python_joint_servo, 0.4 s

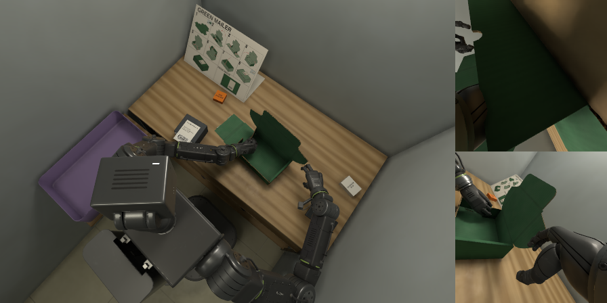R joints 19 47 -25 99 80 -45 -35, 534 -209 165, 22 27 -94, 64 69 35, 50, tips 13 8 104, 20 71 106, 5 71 105, -9 34 56, -18 33 49. L joints 17 25 -56 93 -32 -37 -4, 534 80 55, 80 37 -47, -40 91 4, 0, tips 12 -31 104, 20 -42 105, 5 -43 105, -8 -36 47, -18 -35 43. Torso joints 805. Base. Camera 131 -141 1223, 23 22 -95, 70 -72 1
right.servo_j([0.331, 0.819, -0.434, 1.721, 1.397, -0.789, -0.606])
right.gripper.move(0.050)
right.move_thumb(0.013, 0.008, 0.104)
right.move_index(0.020, 0.071, 0.106)
right.move_middle(0.005, 0.071, 0.105)
right.move_ring(-0.009, 0.034, 0.056)
right.move_little(-0.018, 0.033, 0.049)
left.servo_j([0.300, 0.444, -0.978, 1.630, -0.552, -0.653, -0.072])
left.gripper.move(0.000)
left.move_thumb(0.012, -0.031, 0.104)
left.move_index(0.020, -0.042, 0.105)
left.move_middle(0.005, -0.043, 0.105)
left.move_ring(-0.008, -0.036, 0.047)
left.move_little(-0.018, -0.035, 0.043)
torso.move(0.805)
base.move(0.000, 0.000, 0.000)

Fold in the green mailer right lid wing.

right.servo_j([0.307, 0.774, -0.424, 1.749, 1.287, -0.692, -0.502])
left.servo_j([0.255, 0.411, -0.942, 1.597, -0.698, -0.621, -0.003])
left.move_thumb(0.014, -0.043, 0.100)
left.move_index(0.019, -0.038, 0.103)
left.move_middle(0.005, -0.036, 0.101)
left.move_little(-0.018, -0.035, 0.044)
